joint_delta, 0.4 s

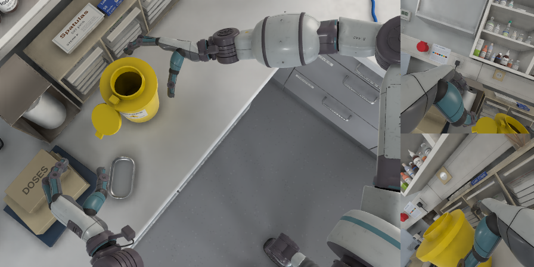R joints -37 121 51 97 47 15 123, 849 -210 134, 11 94 -32, 99 -10 6, 119, tips 22 -35 139, 30 150 139, 6 152 139. L joints 95 50 -44 131 28 -73 109, 746 104 297, 58 -64 -51, -82 -49 -31, 64, tips 22 -17 153, 30 -101 155, 6 -102 155. Torso joints 366. Camera 458 -1 1153, 15 -16 -98, -77 -64 -1

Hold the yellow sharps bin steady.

R360511598480568512432500t500500500i500500500m500499501 L422501476454512655470493t500497500i500504499m500503499
